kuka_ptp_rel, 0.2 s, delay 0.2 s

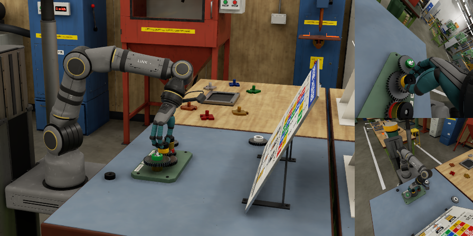R joints 21 11 29 90 -37 99 119, 426 -76 73, 1 1 -100, -36 -93 -1, 25, tips 12 21 104, 20 59 105, 5 59 105. Torso joints 358. Base. Camera 818 -1370 558, -25 92 -29, 96 27 1

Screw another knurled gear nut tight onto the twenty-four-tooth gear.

PTP_REL {A1 1.61, A2 -10.92, A3 -2.92, A4 10.78, A5 3.49, A6 -18.85, A7 -23.84}
GRIP(31.0)
SET_thumb({thumb_x -0.1, thumb_y -2.0, thumb_z 0.1})
SET_index({index_x -0.2, index_y 2.3, index_z 0.0})
SET_middle({middle_x -0.3, middle_y 2.4, middle_z 0.0})
